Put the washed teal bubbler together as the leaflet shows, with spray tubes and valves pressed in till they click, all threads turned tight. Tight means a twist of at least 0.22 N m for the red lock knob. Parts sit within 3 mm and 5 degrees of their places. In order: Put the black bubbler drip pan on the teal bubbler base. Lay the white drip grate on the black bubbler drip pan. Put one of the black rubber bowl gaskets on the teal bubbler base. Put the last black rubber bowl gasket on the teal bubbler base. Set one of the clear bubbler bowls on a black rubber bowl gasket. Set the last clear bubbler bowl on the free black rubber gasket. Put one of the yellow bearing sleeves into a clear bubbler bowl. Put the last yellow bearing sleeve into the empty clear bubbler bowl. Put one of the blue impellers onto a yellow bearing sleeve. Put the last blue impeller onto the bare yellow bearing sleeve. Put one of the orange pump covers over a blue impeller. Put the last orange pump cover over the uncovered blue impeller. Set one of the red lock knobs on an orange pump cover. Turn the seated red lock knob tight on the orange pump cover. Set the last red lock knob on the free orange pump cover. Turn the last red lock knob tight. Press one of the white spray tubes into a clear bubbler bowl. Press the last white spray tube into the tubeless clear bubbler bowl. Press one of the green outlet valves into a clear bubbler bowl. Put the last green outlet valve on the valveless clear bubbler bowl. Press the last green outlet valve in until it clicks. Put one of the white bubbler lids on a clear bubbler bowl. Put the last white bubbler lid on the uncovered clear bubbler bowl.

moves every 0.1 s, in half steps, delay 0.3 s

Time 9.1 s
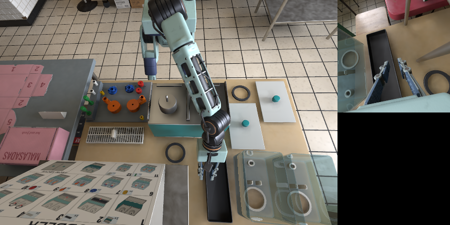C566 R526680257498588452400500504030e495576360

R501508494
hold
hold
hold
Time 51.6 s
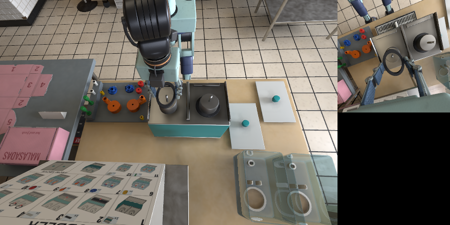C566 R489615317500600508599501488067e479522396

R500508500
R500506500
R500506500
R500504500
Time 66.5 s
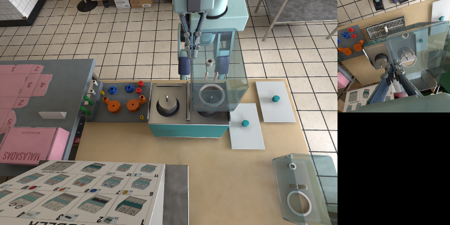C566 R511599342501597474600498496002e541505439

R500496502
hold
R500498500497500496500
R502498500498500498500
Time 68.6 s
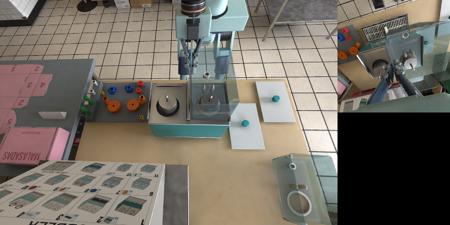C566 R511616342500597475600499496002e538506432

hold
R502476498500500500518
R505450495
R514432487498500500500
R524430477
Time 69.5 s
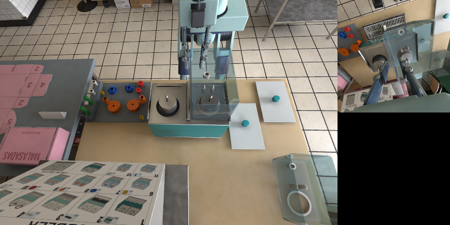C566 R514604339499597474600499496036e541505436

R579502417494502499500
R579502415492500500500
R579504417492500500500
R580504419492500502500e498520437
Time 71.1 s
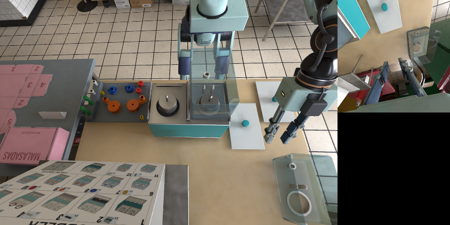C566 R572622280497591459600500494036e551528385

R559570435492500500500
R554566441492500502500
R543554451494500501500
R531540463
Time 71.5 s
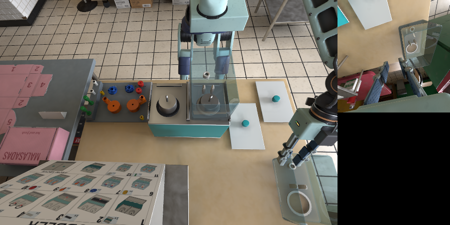C566 R588640264497590456600500494036e561545372

R515518481496500499500
R503506493
hold
hold
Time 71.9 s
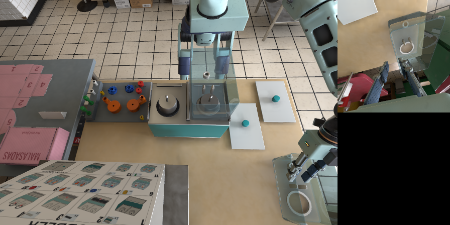C566 R598652254496588453600501493036e569563364

hold
hold
hold
R500500498
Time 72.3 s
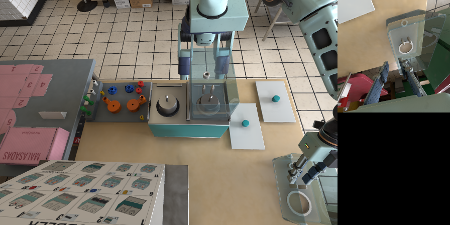C566 R598653253496588452600500493036e569564364

hold
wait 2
R505514493
R509530486500502500500
R510540480
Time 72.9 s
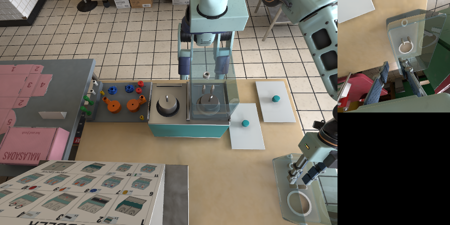C566 R598653252497588452600500493036e569564364

R506538478
R500534482
R499530484
R500522488
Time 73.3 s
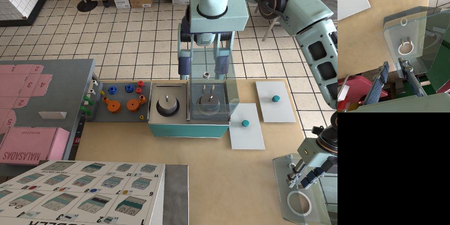C566 R600659249496588452600500492036e571572362

R500516492
R501508496
hold
hold
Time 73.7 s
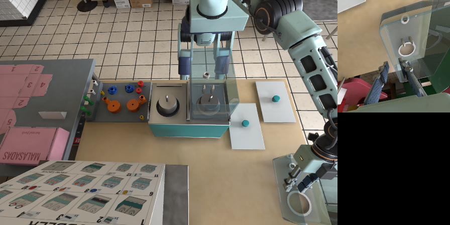C566 R599665246496588452600500492036e572582360

hold
R500500498500500498464
hold
R498500500500500500500
hold
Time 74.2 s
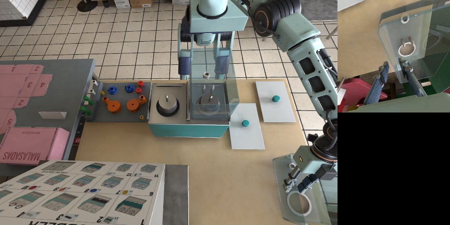C566 R600665246496587452600500492036e572584360

hold
hold
hold
hold
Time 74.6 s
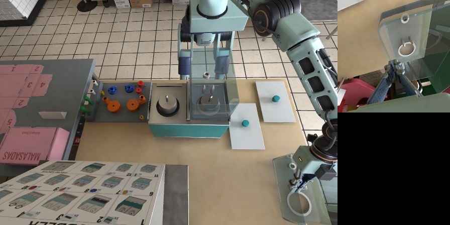C566 R599665246497587452600500492003e572584360

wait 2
R498478502
R493454505
R480426514
R468408525
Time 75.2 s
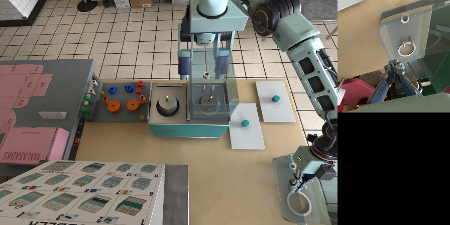C566 R599665246497587452600500492002e572584360

R452400534
R443398540
R441404542
R441402542
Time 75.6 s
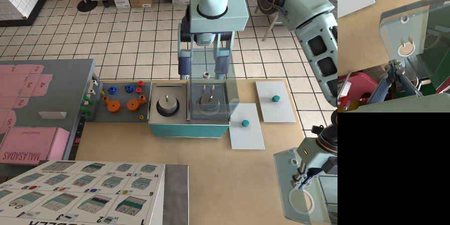C566 R594650250496587451600501493002e569568362

R443402542499500496500e448416545
R445400541
R443402542
R445404541
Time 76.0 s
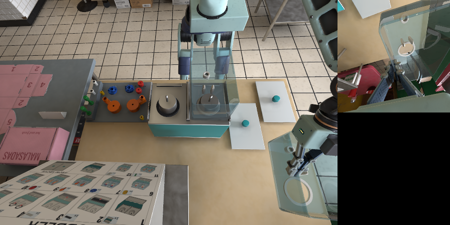C566 R583632257496587452600501493002e560545371

R443402542
R443400542501500496500
R443402542
R445406539
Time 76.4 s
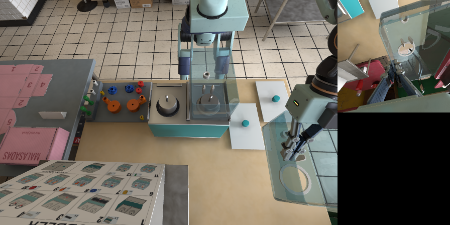C566 R569610267496587451600500493002e550530383

R445404541
R445404541
R445422539
R443442540
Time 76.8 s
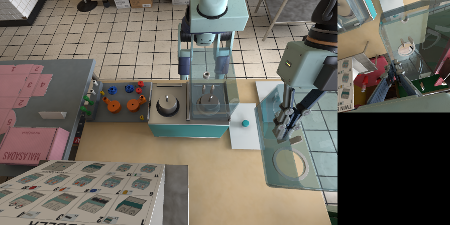C566 R556589277497588452600500493002e543520395

R430466550499500496500
R418482559
R407492565
R407496565500500498500
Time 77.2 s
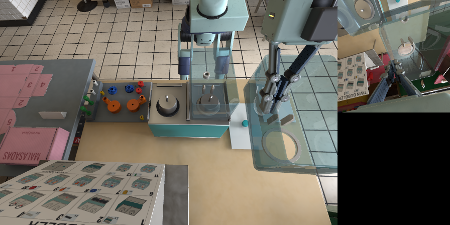C566 R544575285497588452600499493002e539514406

R407496565
R407496567
R407496567
R405496568
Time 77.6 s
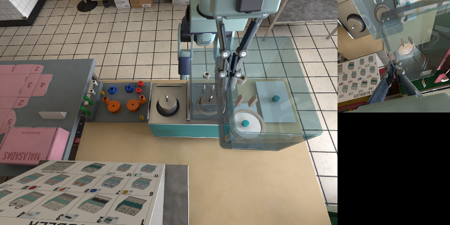C566 R523574299499587451600498494002e536509419

R407496565499500496500
R407496565
R403496568
R409496565
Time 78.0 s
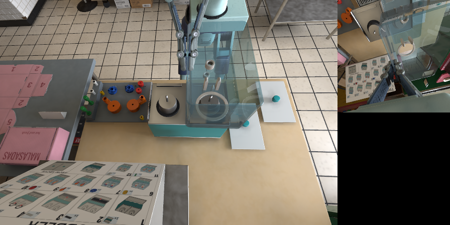C566 R502573314499587451600498494002e536506429

R416500559
R427506553
R450522536
R468542523
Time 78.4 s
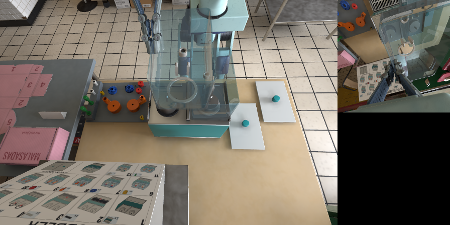C566 R482573328500587451600498495002e534506433

R484568511
R489586508
R495584505
R497574505
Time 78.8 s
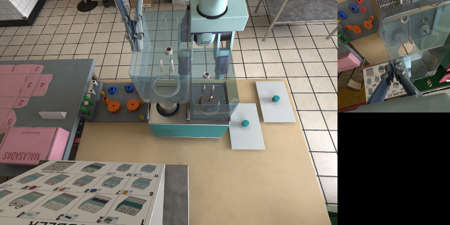C566 R471581335499587451600498494002e532506433

R498558502
R500544502
R500524502
hold
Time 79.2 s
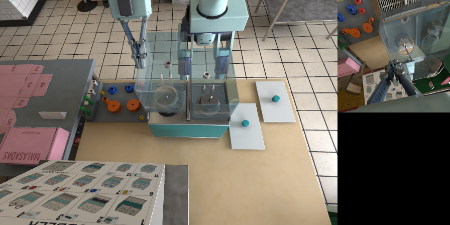C566 R470599336499587451600498494002e529507430

hold
R500496502499500496500
hold
hold
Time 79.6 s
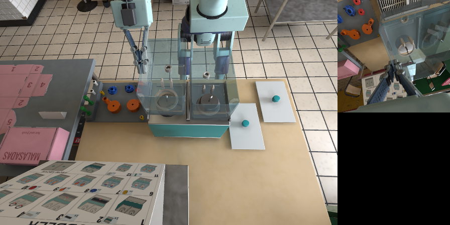C566 R470604336499588452600498494002e527508429

hold
R502496500499500496500
R502500502
R503506506502500500500
R505512505
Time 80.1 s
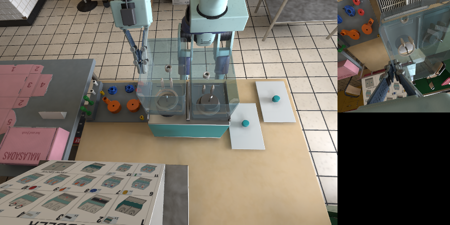C566 R470604336499588452600497494002e527508428

R505512503
R500516502
R498520502
R500526502
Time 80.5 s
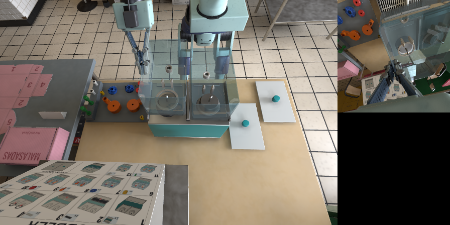C566 R471606336499588452600498494002e527508428

R500530500e483504495
R500530500e483506495
R500524502e489504496
R500514502e493502497
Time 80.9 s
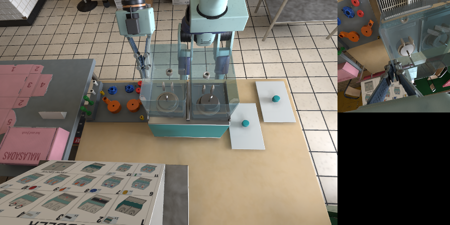C566 R471612337499588452600498494002e525508427

hold
hold
R500504502500502500512
hold
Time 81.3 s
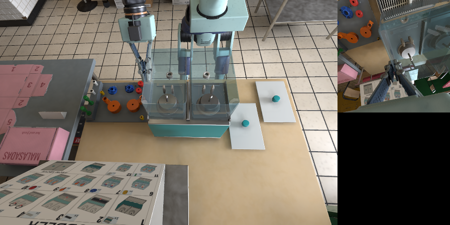C566 R471616336499588452600498495003e522509426

hold
hold
hold
hold
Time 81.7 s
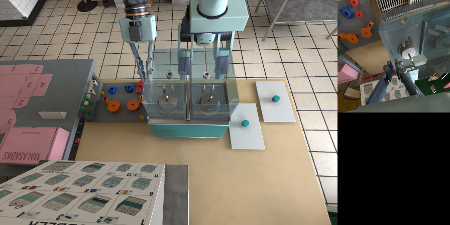C566 R471616337498588453600499494017e523509426

hold
R498476500500500500520
R494452501500502500500
R485434507504508497500
R474434511505514493500
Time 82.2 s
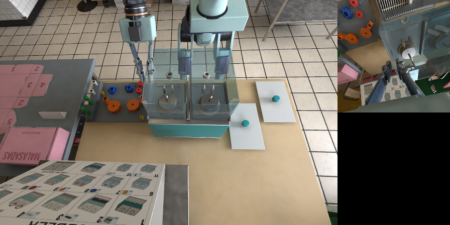C566 R471616337499588453600498494018e522509426

R460452516506520491500
R451486520508526490500
R443524521510530488500
R436552525512534487500
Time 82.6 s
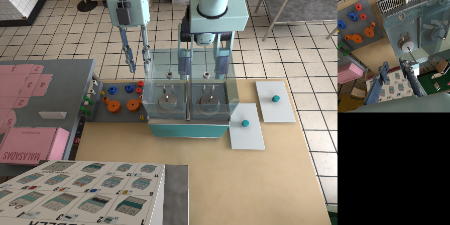C566 R466603339498589455599495486038e526508428

R426572529512538487500
R424580529512542487500
R423582532512542489500
R425582531513542491500
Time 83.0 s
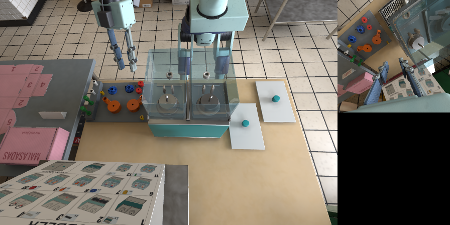C566 R453609344496593463592489462038e520511424

R427582531511542492500
R425584531511542494500
R423582532511544494500
R426580529509542496500
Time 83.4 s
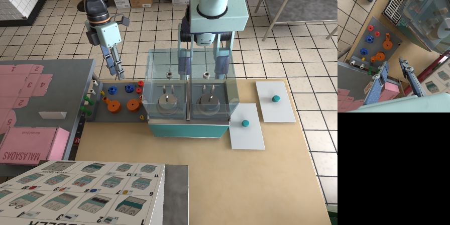C566 R437627350494596473574486435038e507518415

R425580531510544498500
R427580531510544498500
R427582531510542498500
R425582531510542500500
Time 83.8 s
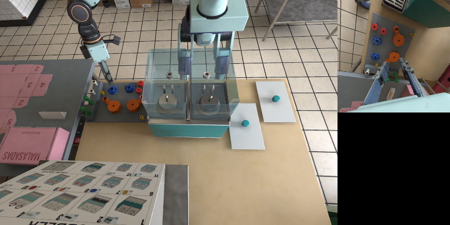C566 R420645357492598483549489413038e495531405

R425580531509544502500
R432574526509540502500
R445560521507532503500
R458544516505524503500
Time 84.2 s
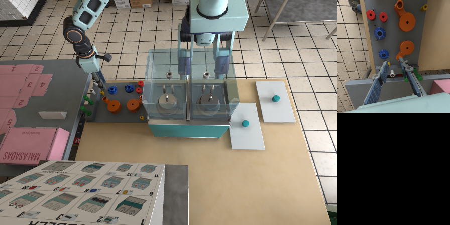C566 R404663364490599494518495402038e484548397

R478520511
R493506504500504502500
hold
hold
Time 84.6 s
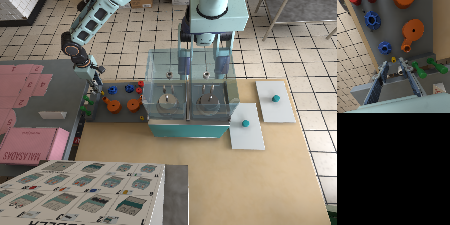C566 R393675368488599501496500400038e476565393

R498520500
R498540500
R496548501
R494542499
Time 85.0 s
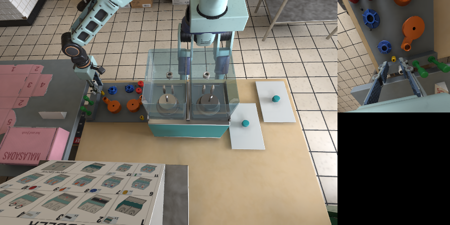C566 R392675368487599501495500400038e476566393

R496532499
R498524498
hold
hold
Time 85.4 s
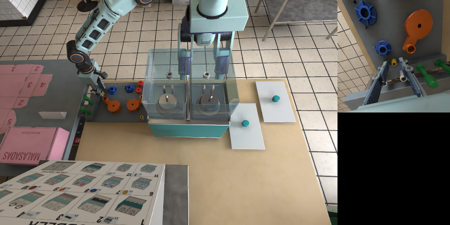C566 R391685369488599501495500400038e474573393

hold
R500500500
R500500500500500500462
hold
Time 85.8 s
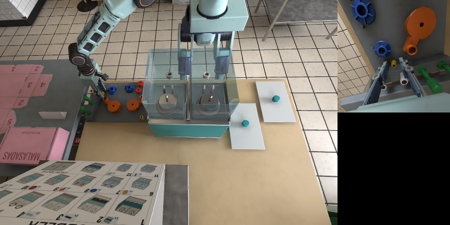C566 R391687369488599501495500400038e473575393

hold
hold
hold
hold
hold
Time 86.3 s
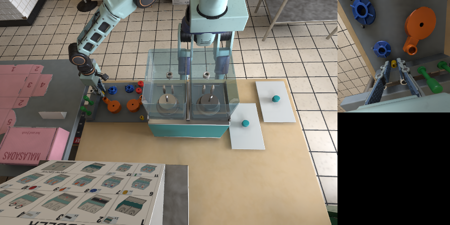C566 R391687369488599501495500400024e473575393

hold
R504478499500498500500
R509454496500496500500
R528432488500490500500
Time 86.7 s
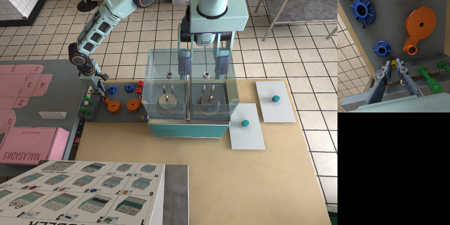C566 R391687369488599501495500400017e473575393

R550424484502484500500
R567414477502480498500
R576410473502476498500
R580412474501474496500
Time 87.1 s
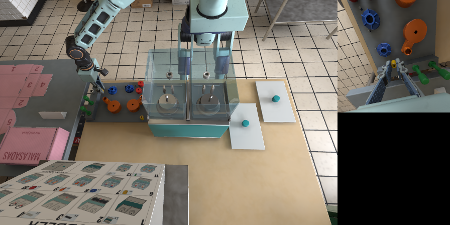C566 R396676367487599499501500400017e476566393

R582412474503474495500
R582414472503474495500
R580416472502474498500
R580414472502472498500
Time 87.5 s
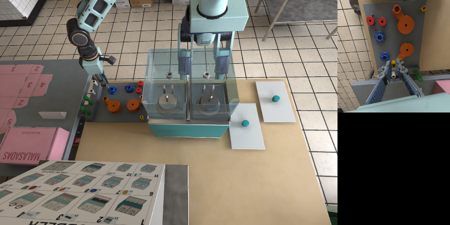C566 R412657362488599498519500402017e489546393

R580412472502472498500
R580414470502474498500
R580414472502474498500
R579414474502474498500
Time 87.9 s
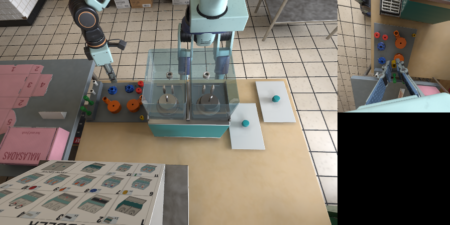C566 R430638355489599496538501408017e503530397

R580410472501474496500
R582412472502474498500
R580416470500474498500
R580424472500474498500
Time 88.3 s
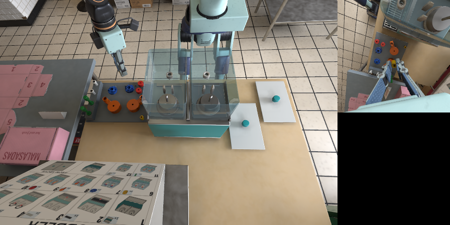C566 R447619350491599495556501417017e516519404

R578438472500474498500
R589460466500470498500
R601482464500466500500
R607498463500464500500
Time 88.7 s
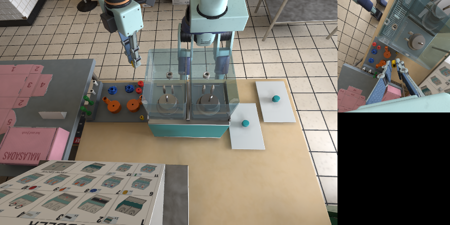C566 R465602343493600493571501429017e525513412

R614500459500462498500
R612502460500462498500
R612502460498462500500
R605504463498466500500
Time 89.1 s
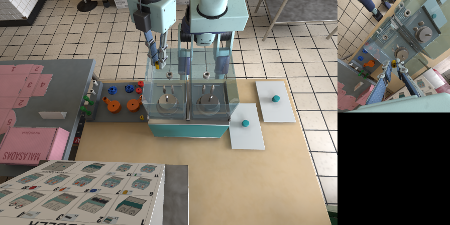C566 R487598336494600492586501450017e532510416

R597510467498468500500
R582532470498472498500
R561554478498480498500
R544564483500484500500
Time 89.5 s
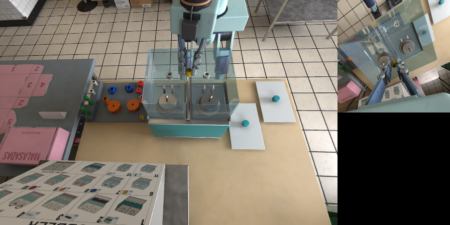C566 R511599327496599490597501475017e537509417

R538564486498488500500
R531558490498490500500
R521544494498492500500
R511524496
